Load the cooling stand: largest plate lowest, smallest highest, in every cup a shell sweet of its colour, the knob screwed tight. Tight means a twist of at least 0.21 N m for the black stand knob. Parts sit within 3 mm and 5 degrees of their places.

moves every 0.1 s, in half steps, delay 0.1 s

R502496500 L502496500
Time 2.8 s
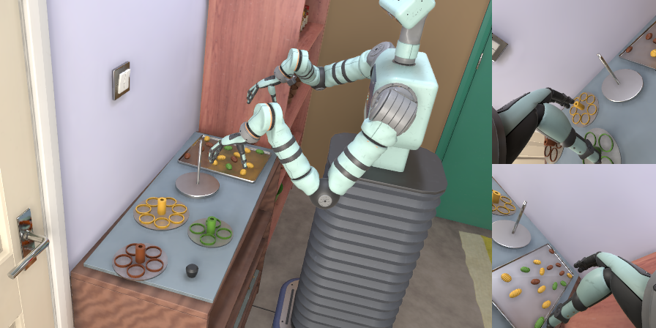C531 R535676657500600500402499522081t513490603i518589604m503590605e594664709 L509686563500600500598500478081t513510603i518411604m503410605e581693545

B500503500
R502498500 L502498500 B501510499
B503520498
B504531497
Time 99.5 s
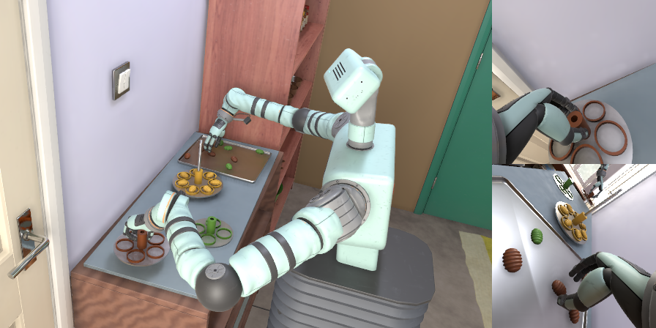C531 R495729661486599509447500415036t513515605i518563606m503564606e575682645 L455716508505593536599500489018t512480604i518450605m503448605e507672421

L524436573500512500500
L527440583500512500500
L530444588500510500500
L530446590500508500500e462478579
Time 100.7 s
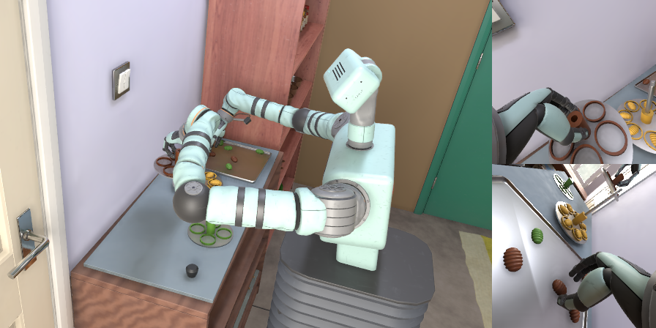C531 R495729662486599509447500415036t513515605i518563606m503564606e576682645 L472682565512594533594499467018t512480604i518450605m503448605e490656469

L530464588502510502500
L530476588502512502500
L527488585502512502500
L527496581502512500500
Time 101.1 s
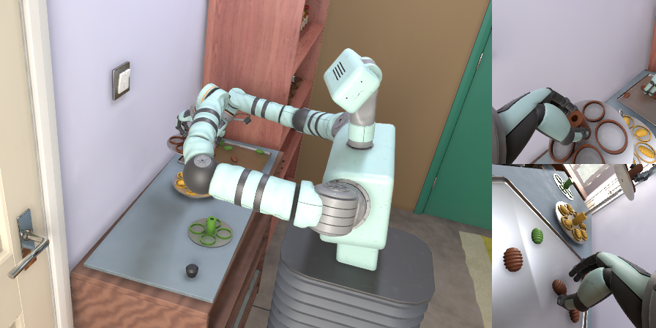C531 R495729662486599509447500415036t513515605i518563606m503564606e576682645 L479675586515594532592499460018t514480605i518450606m503448605e494651489

L524500575502510500500
L519506560502508502500
L515512542502506502500
L507512521
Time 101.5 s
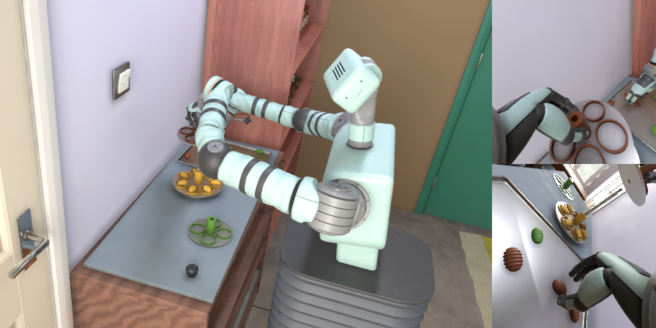C531 R495729662486599509447500415036t513515605i518563606m503564606e576682645 L484676603517594530588499453018t514480605i518450606m503448605e500651504

L503510504502502500500
L501504496t501484495i499512495m501503499
hold
hold
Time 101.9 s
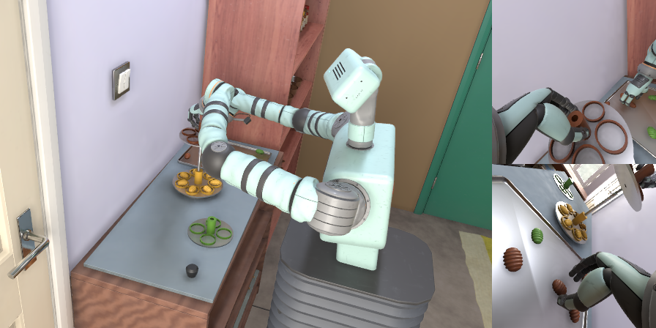C531 R495729661486599509447500415036t513515605i518563606m503564606e576682645 L485680606518593531587499451018t514480605i518450606m503448605e502653507

hold
hold
hold
L501494494
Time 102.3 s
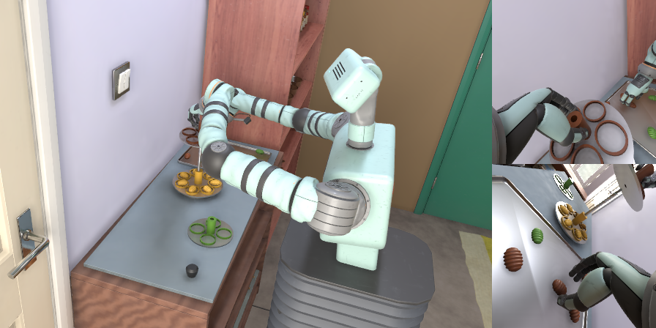C531 R495729662486599509447500415036t513515605i518563606m503564606e576682645 L485680606518593531587499451018t512480604i518450605m504448605e502653507

hold
L503496493
L503496495
hold
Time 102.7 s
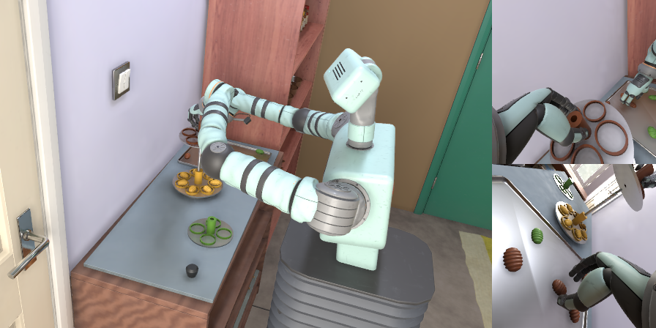C531 R495729661486599509447500415036t513515605i518563606m503564606e576682645 L485680605518593531587499451018t512480604i518450605m504448605e502653506

hold
L501498496
L499504496
L499508496
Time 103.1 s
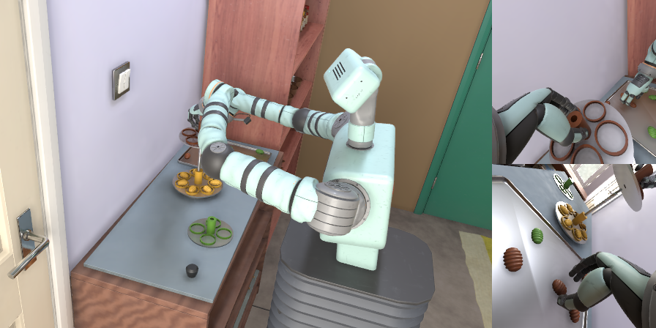C531 R495729662486599509447500415036t513515605i518563606m503564606e576682645 L485680605518593531587499451018t512480604i518450605m504448605e502653506

L502510498
L502514498
L501516496t503484496m500504498
L503520495
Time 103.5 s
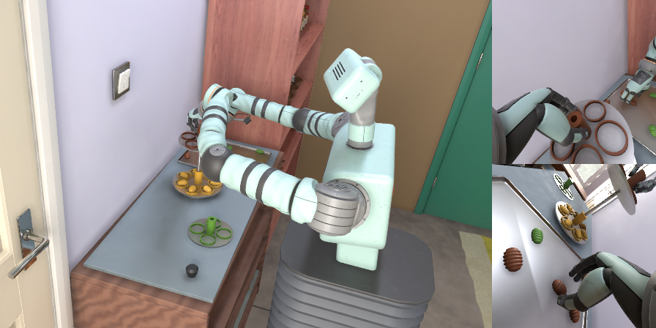C531 R495729662486599509447500415036t513515605i518563606m503564606e576682645 L485684606518593531587499451018t512480604i518450605m504448605e502655506

L503526495
L503534495
L502542498
L502554498
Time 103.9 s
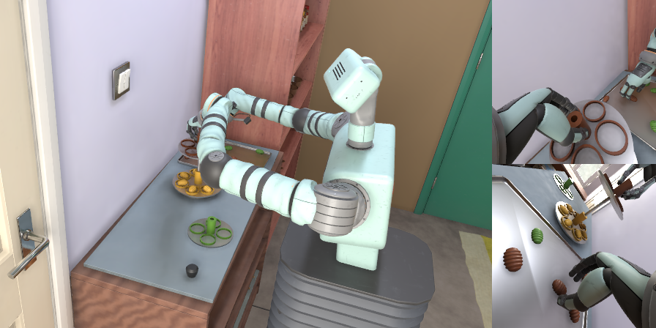C531 R495729661486599509447500415036t513515605i518563606m503564606e576682645 L485692605518593531587499451018t513480604i518450605m504448605e502659506

L501558496
L501556496
L501550496
L501536496
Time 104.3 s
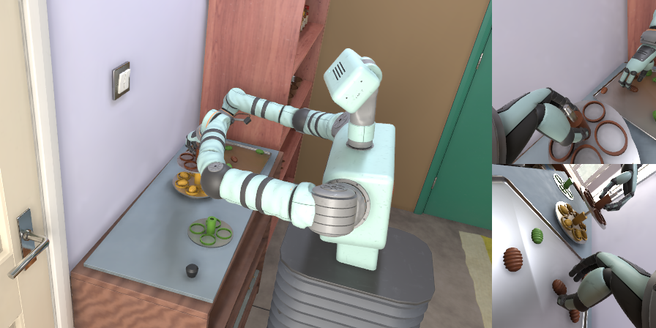C531 R495729662486599509447500415036t513515605i518563606m503564606e576682645 L485706606518593531587499451018t513480604i518450605m504448605e503668505

L503524495
L503516495
L502508498
L502502498
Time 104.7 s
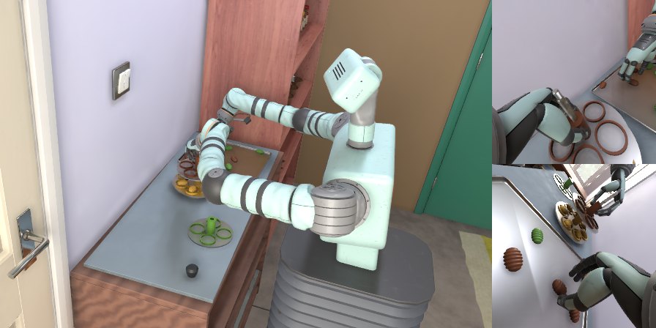C531 R495729662486599509447500415036t513515605i518563606m503564606e576682645 L485711605518593531587499451018t513480604i518450605m504448605e504671505

L501500496
L501498496
hold
hold
R504508497t500504500i500496500m500496500 L502500498t502488498i499509497m500502500
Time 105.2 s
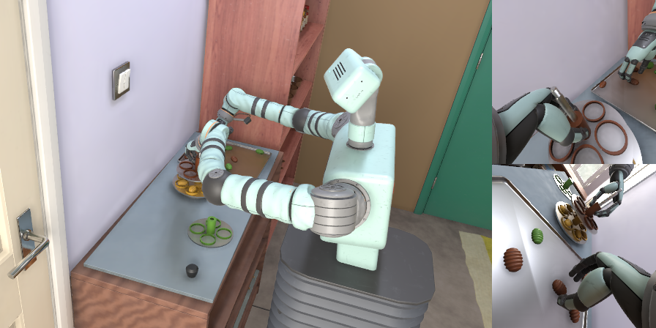C531 R495729661486599509447500415036t513515605i518563606m503564606e576682645 L485712605518593531587499451018t513480604i518450605m504448605e504671505

R504520499500498502500t500506500i500494500m500494500 Lt501496499i500503499m500501500
R504522499t500506500 Lt500501500i500499500m500499500
R504516497500498500500t500505500i500494500m500494500 Lt500501500i500499500m500499500
R502506498t500505500i500494500m500494500 Lt500502500i500498500m500498500
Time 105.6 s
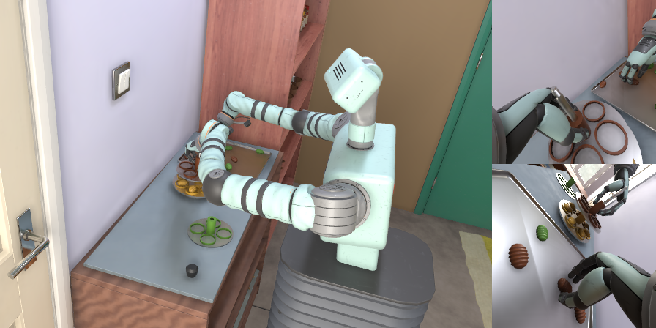C531 R495733662485598509448500415025t513520605i518558606m504558606e575685644 L485712606518593531587499451021t513482604i518449605m503447605e504671505

R502500498t500504500i500494500m500494500 L501494496t500502500i500497500m500497500
Rt500504500i500494500m500494500 L501482492t500505500i500492500m500493500e496486499
Rt500501499i500498499m500499499 L498468486t500509500i500485500m500488500
R504490497t500505498i500496498m500498498 L498454474500498502500t500507500i500486500m500488500
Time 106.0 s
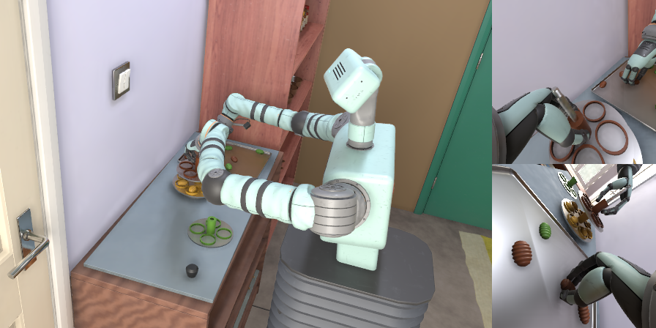C531 R495734662485598509448500414018t513523605i518553606m503553606e575685644 L484711605518593531587499451026t513484604i518446605m503444605e503670505

R502482498t501508497i500496498 L500450460498496502500t500503500
R502468498t501508498m500498499 L509460438494494503500
R503460495 L517478416492492503500i500499500
R503470495 L527496403490488504500
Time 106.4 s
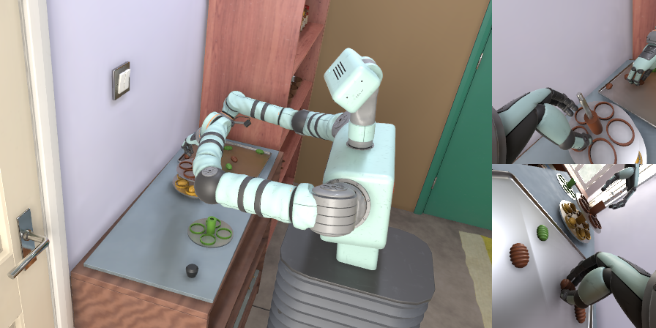C531 R495730662485599509448500414016t513524604i518552605m503553605e576683645 L485702594515594529589500454045t513490604i518432605m503433605e497666493

R501486496 L534510395488486504500
L534514395488486504500e482494434
L534516395488486504500e484490438
Re496494501 L534516395486486502500
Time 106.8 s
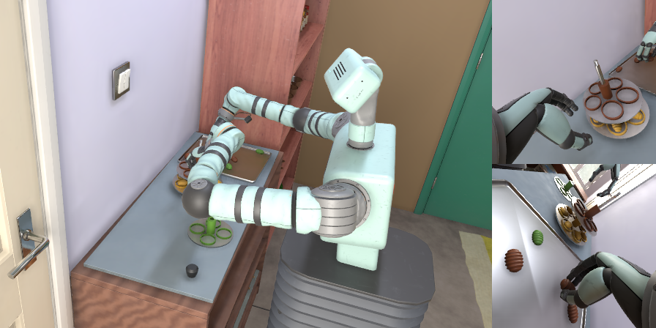C531 R495728661485599509448500414016t513524604i518552605m503553605e576682645 L490704575509596525593501463045t513490604i518432605m503432605e493666481

L535518397486486502500
L535526399488488502500
L532538408488488502500
L522546434490490502500
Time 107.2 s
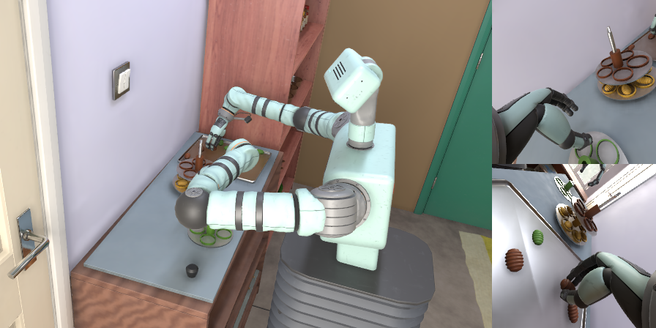C531 R495728662485599509448500414016t513524604i518552605m503553605e576681646 L497708553504598518596501472045t513490604i518432605m503432605e491664468

L513550464
L507540483
L503522493
L502508498
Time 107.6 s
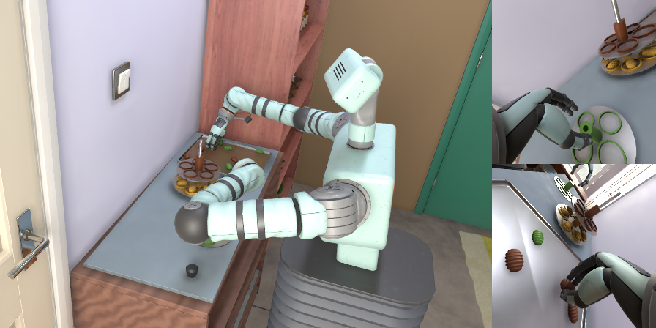C531 R495728662485599509448500414016t513524604i518552605m503553605e576681646 L500719543503599514597500476045t513490604i518432605m503432605e492670463

hold
hold
hold
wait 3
L502498500
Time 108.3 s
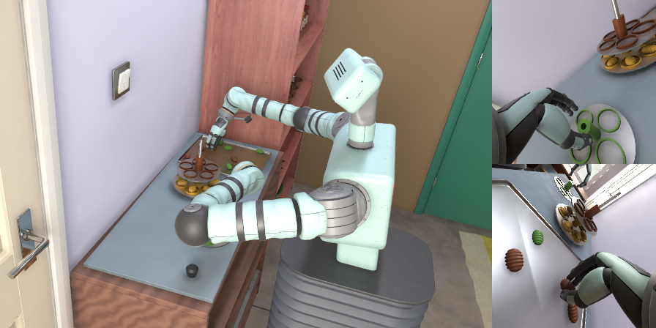C531 R495728662485599509448500414016t513524604i518552605m503553605e576681646 L500720543503599514597500476045t513490604i518432605m503432605e492670463

hold
hold
hold
R501482492
R495466483500498498500
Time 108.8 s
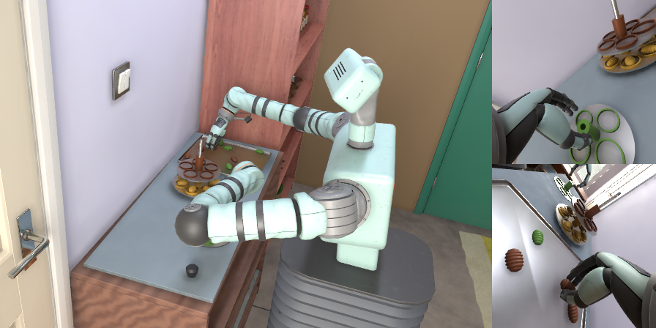C531 R495728662485599509448500414016t513524604i518552605m503553605e576681646 L500720544503599514597500476045t513490604i518432605m503432605e492670463

R485458458497494496500
R477454431497490494500
R470460414497488492500
R465468406495486493500
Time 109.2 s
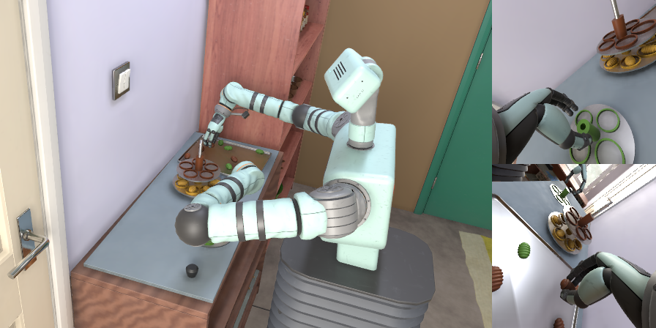C531 R491719651488599507453500412016t513524604i518552605m503553605e573678645 L500720544503599514597500476045t513490604i518432605m503432605e492670463

R465472402495484493500
R465472402497486492500
R465474404497486492500
R465476406497486492500
